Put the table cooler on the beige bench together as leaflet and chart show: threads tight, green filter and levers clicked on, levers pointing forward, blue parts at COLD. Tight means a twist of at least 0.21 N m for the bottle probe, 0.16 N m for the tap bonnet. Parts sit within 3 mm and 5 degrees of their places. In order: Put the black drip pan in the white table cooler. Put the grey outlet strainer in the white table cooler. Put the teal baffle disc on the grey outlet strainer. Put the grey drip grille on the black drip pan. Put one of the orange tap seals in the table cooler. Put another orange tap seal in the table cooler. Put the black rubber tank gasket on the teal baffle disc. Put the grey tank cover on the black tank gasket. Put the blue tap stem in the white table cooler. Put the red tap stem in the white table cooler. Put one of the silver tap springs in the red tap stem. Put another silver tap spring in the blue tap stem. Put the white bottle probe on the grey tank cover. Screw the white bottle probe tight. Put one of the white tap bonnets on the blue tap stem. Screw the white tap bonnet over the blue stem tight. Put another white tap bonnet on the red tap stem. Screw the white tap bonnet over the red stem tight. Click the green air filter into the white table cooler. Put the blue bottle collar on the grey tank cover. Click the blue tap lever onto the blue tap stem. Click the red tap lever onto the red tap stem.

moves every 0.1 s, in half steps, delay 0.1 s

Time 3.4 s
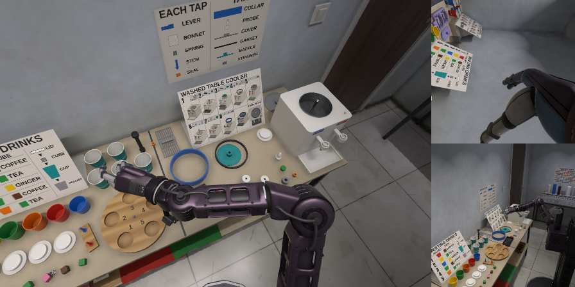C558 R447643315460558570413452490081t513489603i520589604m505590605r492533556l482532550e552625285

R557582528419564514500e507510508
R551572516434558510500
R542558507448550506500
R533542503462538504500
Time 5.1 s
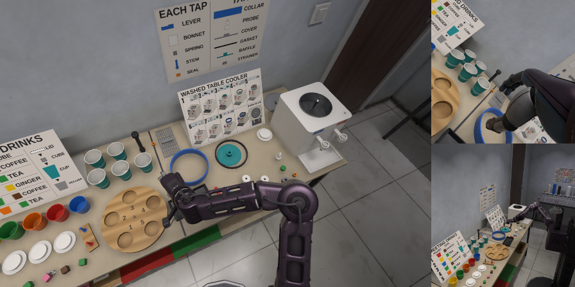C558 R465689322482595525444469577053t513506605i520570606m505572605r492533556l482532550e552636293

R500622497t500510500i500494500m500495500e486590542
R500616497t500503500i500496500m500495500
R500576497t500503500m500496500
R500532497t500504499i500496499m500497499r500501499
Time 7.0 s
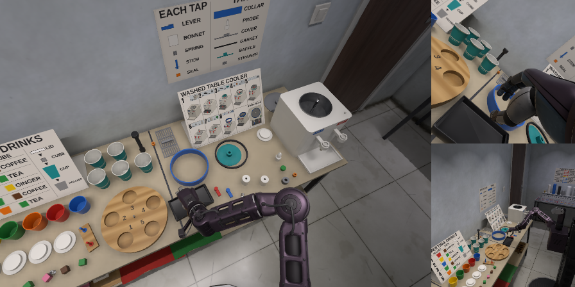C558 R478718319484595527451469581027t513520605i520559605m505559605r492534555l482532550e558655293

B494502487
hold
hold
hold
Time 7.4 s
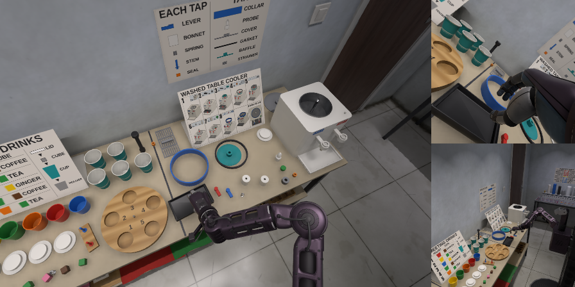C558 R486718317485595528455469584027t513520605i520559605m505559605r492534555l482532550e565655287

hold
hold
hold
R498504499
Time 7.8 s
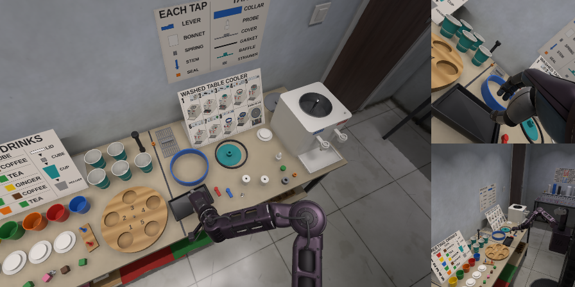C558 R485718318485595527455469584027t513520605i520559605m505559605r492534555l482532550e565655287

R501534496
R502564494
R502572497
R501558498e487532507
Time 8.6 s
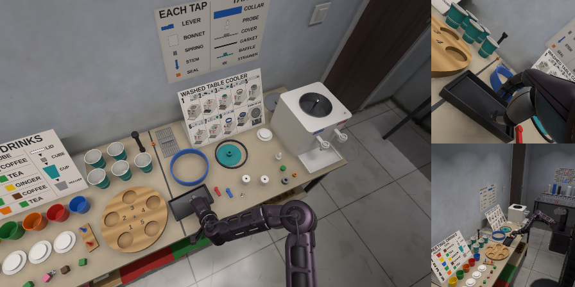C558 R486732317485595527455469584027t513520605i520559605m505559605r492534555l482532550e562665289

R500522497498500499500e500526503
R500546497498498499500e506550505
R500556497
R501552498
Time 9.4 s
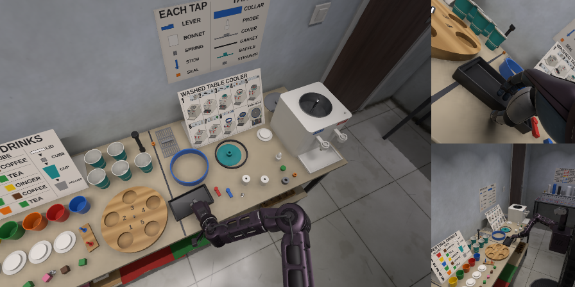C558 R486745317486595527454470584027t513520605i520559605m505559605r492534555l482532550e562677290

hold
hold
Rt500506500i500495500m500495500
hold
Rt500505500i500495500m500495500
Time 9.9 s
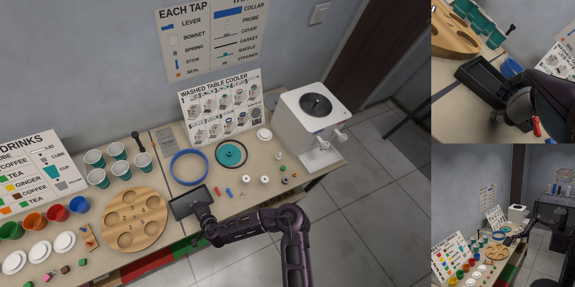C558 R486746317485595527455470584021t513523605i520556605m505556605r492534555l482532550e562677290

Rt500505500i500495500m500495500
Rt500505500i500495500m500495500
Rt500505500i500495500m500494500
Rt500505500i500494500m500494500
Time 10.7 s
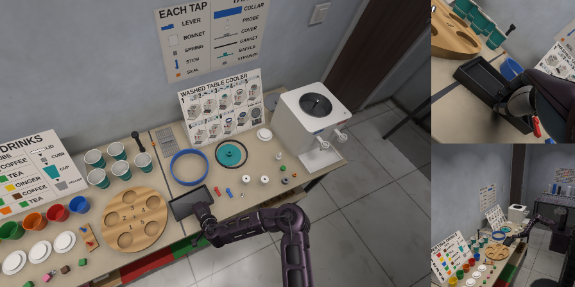C558 R486746317485595527455470584001t513532605i521546607m505545607r492534555l482532550e562677290

Rt501513495i498494497m499495496r500500497l501500498
Rt502515494i499495497l501500498
Ri499496497l501500498
Rt502513495m500496498r500500498l501500498
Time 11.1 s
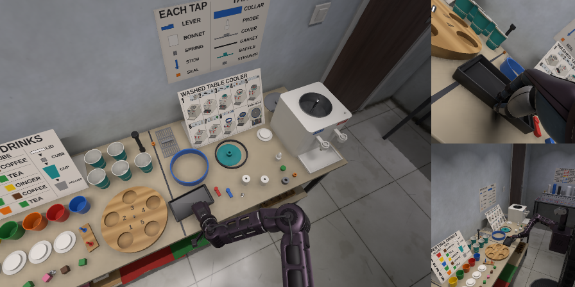C558 R486746317486595526455470584000t513533605i520544606m505544605r492534553l482533548e562677290

Rr500500498
R498498499i498494497m500494497r500500498l500500498
R498496499
R498488499r500500498l500500498
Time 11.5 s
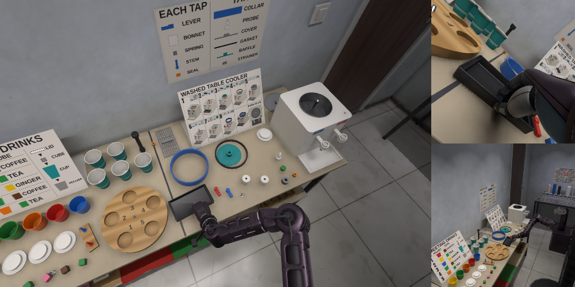C558 R486746317486595526454470584000t513534604i520545605m505545605r492534551l483533546e562677290

R500474497
R504456498e510468497
R511438496501498498500r500501498l500501499e519454495
R527424491501492498500e545446487
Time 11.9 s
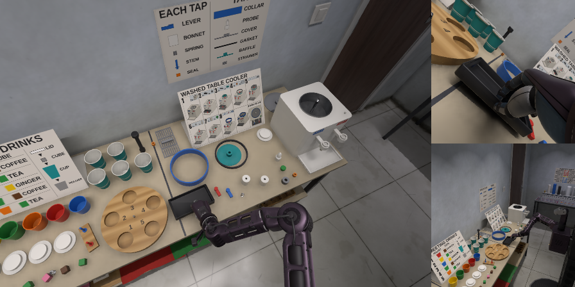C558 R487740317486595527454470584000t513534604i519546605m505545605r492534549l482533544e563674290

R544416486502488501500e570444478
R553416483502486501500
R556414482500486500500e595466462
R556414482500484500500
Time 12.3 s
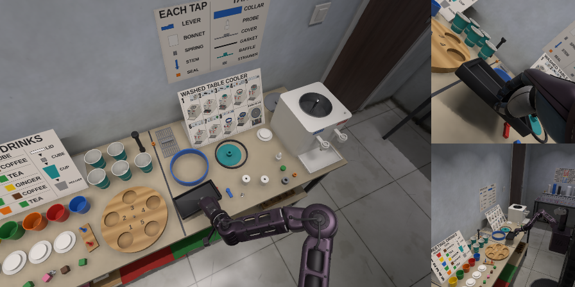C558 R496723315483595526448469579000t513534604i519546605m505545605r492535548l482534544e575663286

R556414482500484500500
R556416482500486500500
R556414482500486500500e582496442
R556414482500484500500t500511496r499501499l500501499
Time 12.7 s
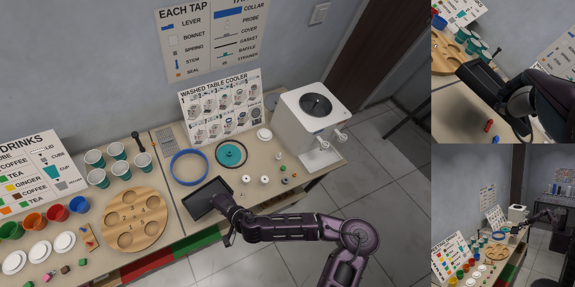C558 R507706311480595524440469574000t513534604i519546605m505545605r492535548l482534544e594658276

R552420484502484501500
R533446490
hold
hold
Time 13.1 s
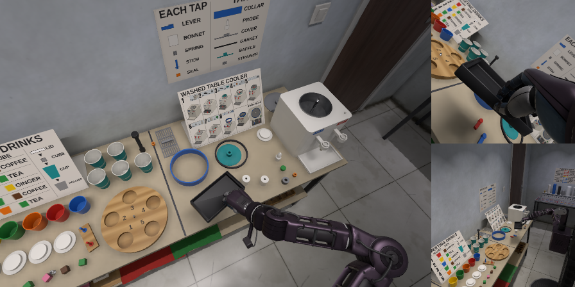C558 R516693309477595524434467568000t513534604i519546605m505545605r491535547l482535543e606659266

hold
hold
hold
hold
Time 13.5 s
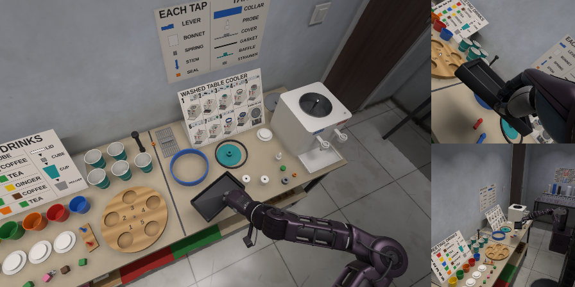C558 R516693309478595523434468568000t513534604i519546605m505545605r491535547l482535543e606659265

B501496497
B503489493
B505482488
B506475483
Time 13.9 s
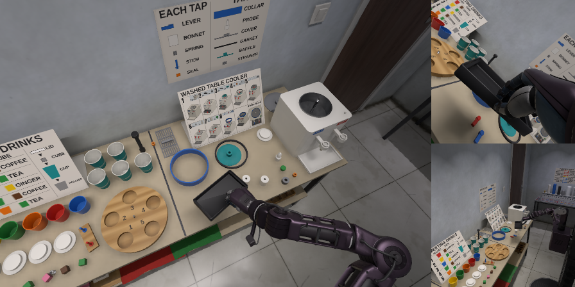C558 R520693311478595524435468569000t513534604i519546605m505545605r491535547l482535543e609659266

B508468477
B509462473
B510455470
B511450467
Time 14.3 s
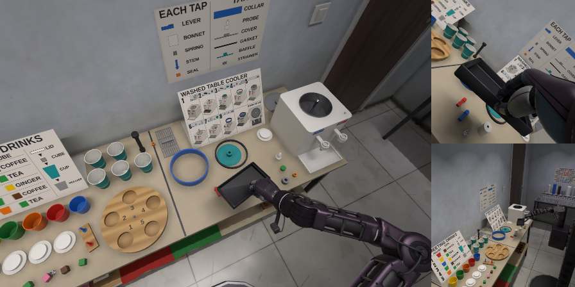C558 R542693320480595525441468574000t513534604i519546605m505545605r491535547l482535543e626659268

R500498497 B513446463
B513443460
B513441459
B513439458
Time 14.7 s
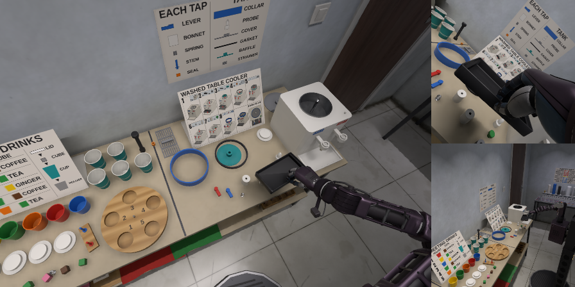C558 R579693331483595527449468580000t513534604i519546605m505545605r491535547l482535543e655659270

B514437457
B514438458
B514439458
B513441459
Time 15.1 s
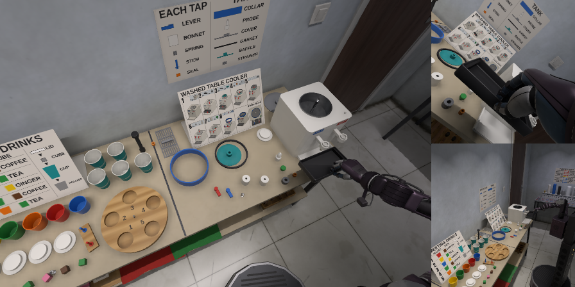C558 R621693339487595529460468586000t513534604i519546605m505545605r491535547l482535543e688659268

B512444462
B512448465
R497498498 B511454468
B510459471
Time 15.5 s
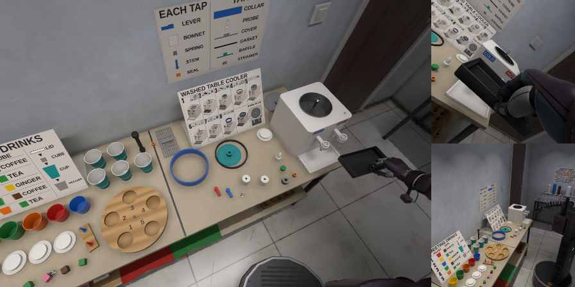C558 R659693340490595531471468590000t513534604i519546605m505545605r491535547l482535543e718659263

B508464475
B507471480
B506478485
R494498498500500500500 B504485490
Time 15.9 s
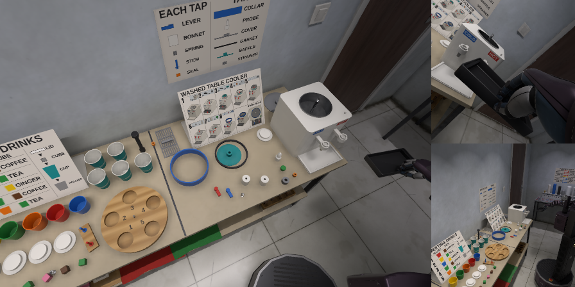C558 R682693339492595531477468592000t513534604i519546605m505545605r491535547l482535543e737659257

B502493495
hold
R496498499
hold
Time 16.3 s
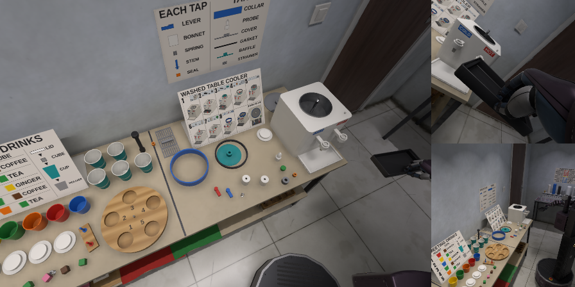C558 R686693339493595531478468592000t513534604i519546605m505545605r491535547l482535543e742659256

hold
hold
hold
R492504501
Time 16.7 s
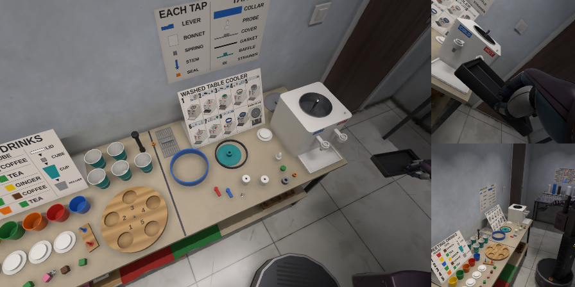C558 R686693339492595531478468592000t513534604i519546605m505545605r491535547l482535543e742659255

R469530511504496498500
R443560522508492499500
R425578529508488499500
R421580528510486500500
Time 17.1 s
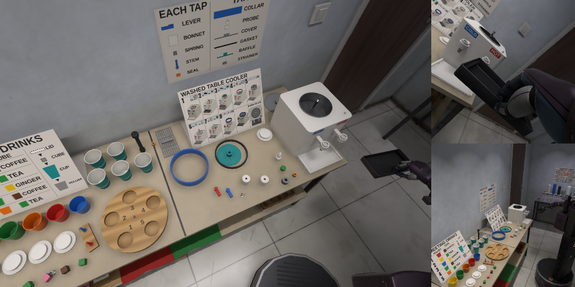C558 R679701342492594534475465590000t513534604i519546605m505545605r491535547l482535543e740659261

R422580526510488500500
R424580527510488500500
R424578527510488500500e458554578
R424578530510488500500e454558573
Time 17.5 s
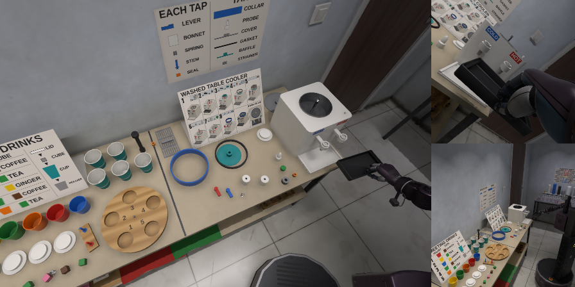C558 R663718348489592539467460586000t513534604i519546605m505545605r491535547l482535543e734667278

R430572535510490500500e453558565
R440562539508492499500
R449548547506494499500
R460536552
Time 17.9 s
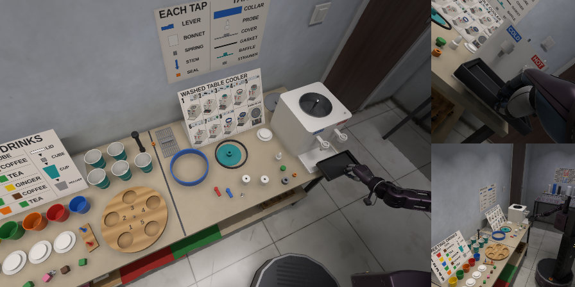C558 R650732356487590542461456581000t513534604i519546605m505546605r491535547l482535543e724678292

R466530557
R473524555
R483512535
hold
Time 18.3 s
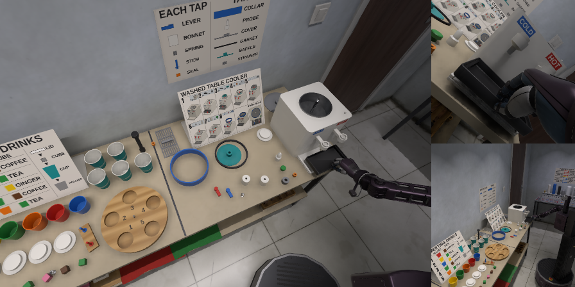C558 R644738367487589543460456580000t512534604i519546605m505546605r491535547l482535543e716683300

R499498502
hold
R498498499502500501500
R498498499
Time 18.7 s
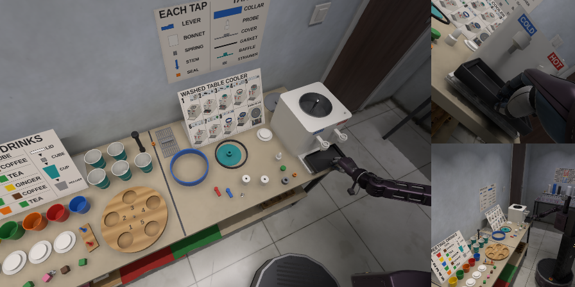C558 R644738368487589543461455580000t512534604i519546605m505546605r491535547l482535543e714684300

hold
hold
R490498520490500500500e479472517
R482498537482500501500
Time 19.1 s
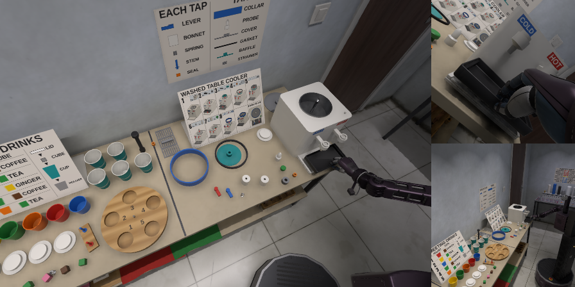C558 R644738368486589543461456581000t512534604i519546605m505546605r491535547l482535543e714684300

R480502533484502501500
R489510517490502500500
R498510506t501510496m500493496r500501500
R500508503
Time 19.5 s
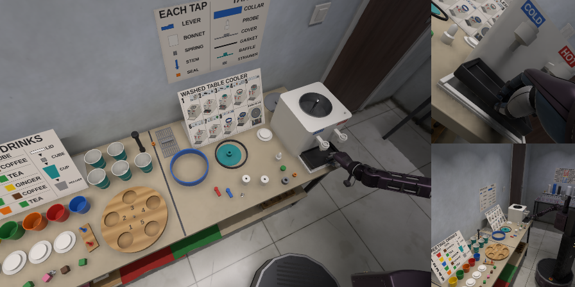C558 R641740374486593533462464585000t513534604i519546605m505546605r491535547l482535543e708679305

R501506506
R501502508
R501502506502500497500
R499504502505500494500
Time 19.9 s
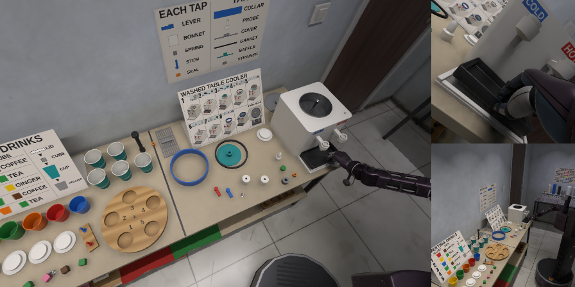C558 R642741375486593533462464585000t513533604i519545605m506545605r491536547l482535543e707680305

R497506500505500494500i500495498
R497508500506500495500
R497508500508500499500
R498508499510500503500
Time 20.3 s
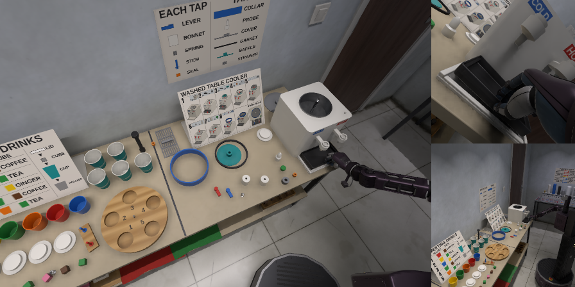C558 R641743375489592537460462583000t513533604i521544605m506544605r491536547l482535543e706682306

R498508499512500504500
R498510499512500504500
R497508498
R497506498503500502500
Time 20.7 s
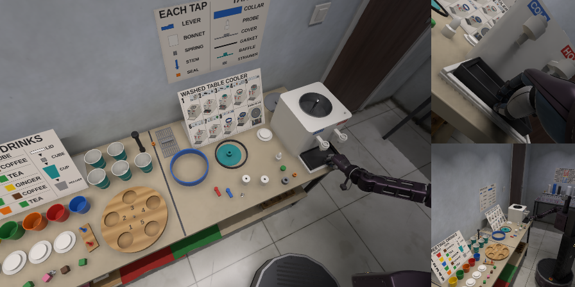C558 R641744375487589543461455581000t513533604i521544605m506544605r491536547l482535543e708688304

R497504498502500501500
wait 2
Rt501508497i499497499m499495498
Rt500503499i500499499m500498499
Rt500499500i500501500m500501500
Rt500497500i500503500m500503500
Rt500495500i500505500m500505500
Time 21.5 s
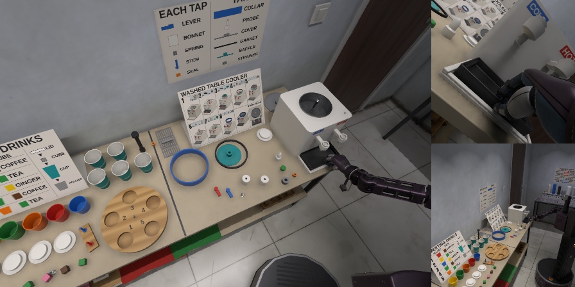C558 R641744374486589544461454580001t513533604i521546605m506546605r491536547l482535543e709689303

Rt500491500i500508500m500508500r500499504l500500502
Rt500490501i499506500r500499503l500499503
Rt500489501m499503500r500498506l501498505
Rt501489502r500500503l500499503
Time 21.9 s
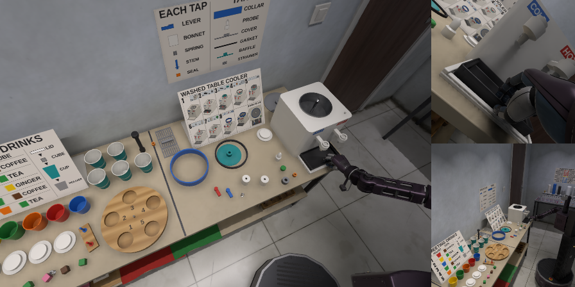C558 R641744374486589544461454580011t512529603i521553605m506553605r491535550l481534544e709689303

Rt501489502r500501503l500500503
Rt501489502r500500502
Rt501488502l501500502
hold
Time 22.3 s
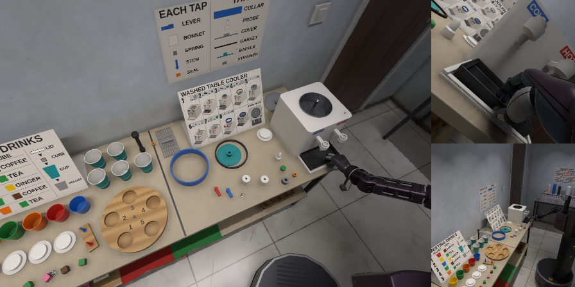C558 R641744375486589544461454580015t513526603i520554605m505554605r491534554l482533549e709689303

Rt500488503r500500501
R500498497t501472501i500514500m500514500r500499501
R498484496t501467499i500515500m500516500
R505472481t501466497i500512500
R516456459t499498499e535468481
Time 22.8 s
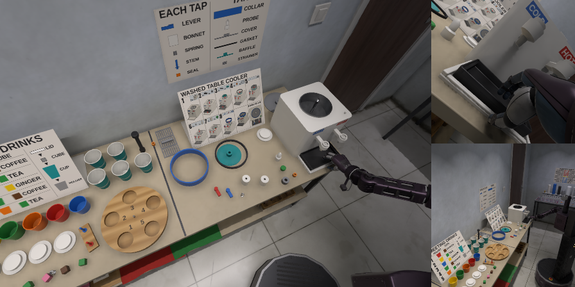C558 R641743374486589544461455580047t514505605i520565605m505565605r491534555l482533550e709688303

R522456431t499512501e549466469
R523458414497498500500e551468463
R496462409493494502500t500508500e536470472
R452466415484488505500t500503500e503464500
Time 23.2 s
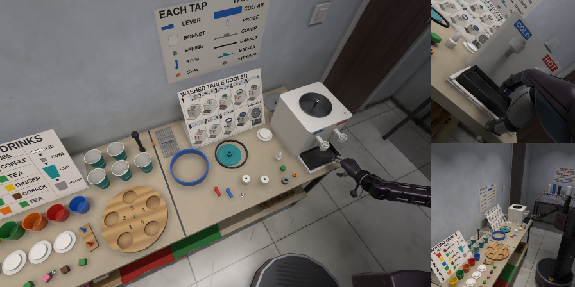C558 R645735362486589544461455580051t513506604i520569605m505570605r491533555l482533550e718682298

R413468423478484506500e473464525
R395470430474482508500
R393472433476480509500e445466539
R393472433476480509500e437464540
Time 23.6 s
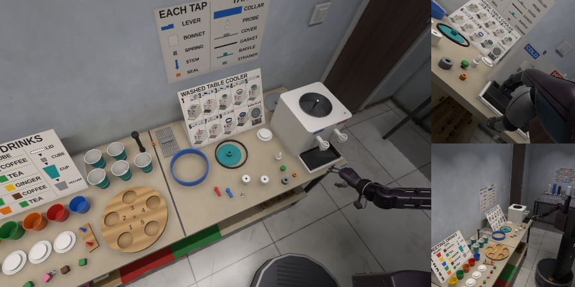C558 R631728346479593530455463582048t513509604i520569605m505570605r491533555l482533550e714676301

R393470433474480508500e428466538
R393470433474482508500e428470535
R393472433476482509500e423474532
R393472433476480509500e417476527
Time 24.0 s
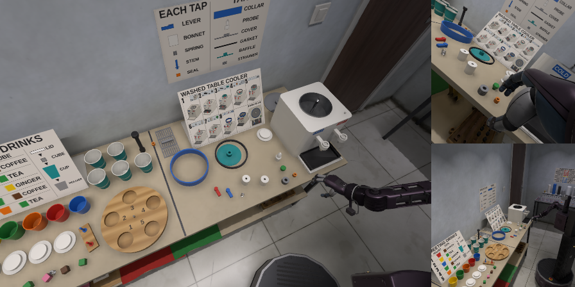C558 R609723332470595510446475580048t513509604i520569605m505570605r491533555l482533550e700669309

R414478447480484507500
R453488472
hold
hold
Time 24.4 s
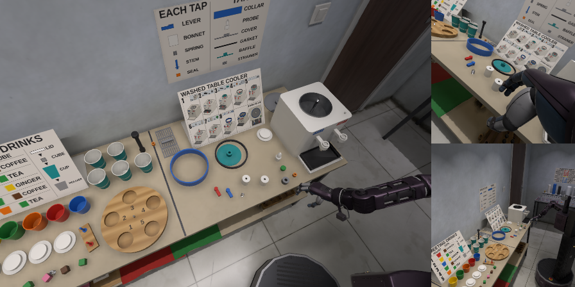C558 R592718321466594494439483578048t513509604i520569605m505570605r491533555l482533550e687665313

hold
hold
hold
R498502499
hold
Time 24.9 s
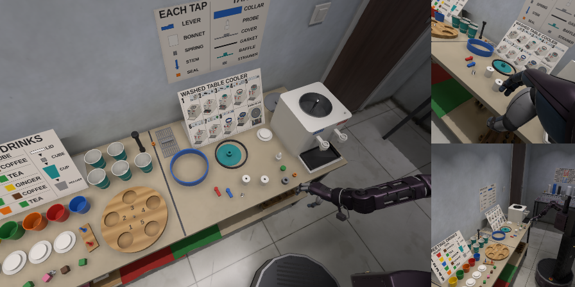C558 R592718321466594494439483577048t513509604i520569605m505570605r491533555l482533550e687665313

hold
hold
B503498503
B512494512
B525487523
